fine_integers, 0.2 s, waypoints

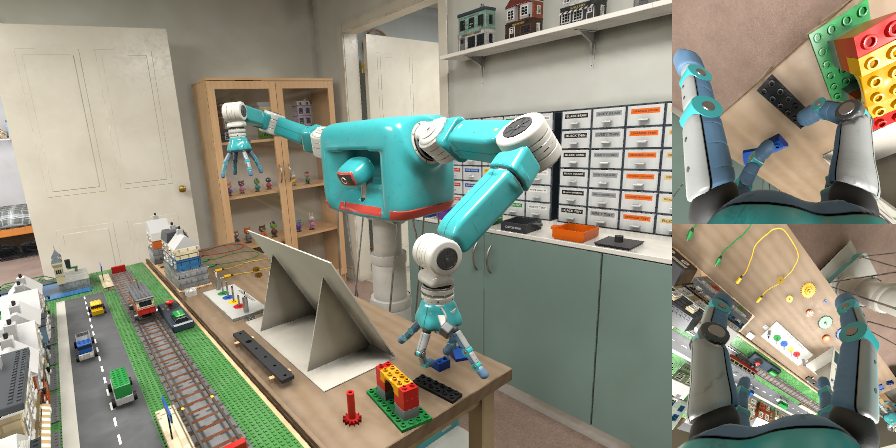R 332 -396 1153, 0 1 -100, 0 100 1, 126, tips 0 -73 123, 72 0 123, 0 72 123, -72 0 123. L 358 542 825, 1 0 -100, 99 10 1, 38, tips 0 27 110, 93 0 111, 0 -24 110, -94 0 111. Base. Camera 907 1039 1269, -55 -81 -22, -82 57 -8
33246,-39619,115287,-44,31411,143,12610,0,-7259,12320,7244,0,12325,0,7240,12327,-7242,0,12326,35802,54232,82528,21021,23323,108,3774,0,2681,11017,9340,0,11104,0,-2433,10951,-9364,0,11088,0,0,0

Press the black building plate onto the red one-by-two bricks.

33248,-39625,115285,-44,31415,143,12610,0,-7253,12323,7235,0,12329,0,7235,12329,-7235,0,12329,35742,54231,82395,21024,23320,109,4176,0,2757,11176,9577,0,10898,0,-2810,11060,-9653,0,10823,0,-3,2
